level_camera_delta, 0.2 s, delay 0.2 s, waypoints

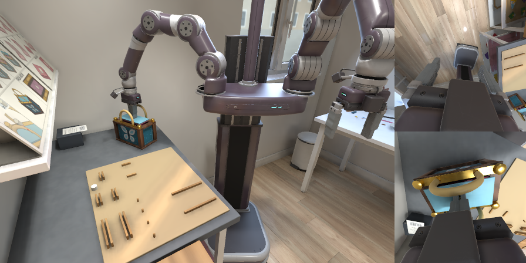R -332 426 1015, 0 100 0, 85 0 -52, 5. L 416 253 502, 0 100 0, -100 0 -1, 94. Base. Camera 578, 1 45 89, 100 -1 0

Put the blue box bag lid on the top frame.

R500504500500500500496 L500500500500500500500 B500500500
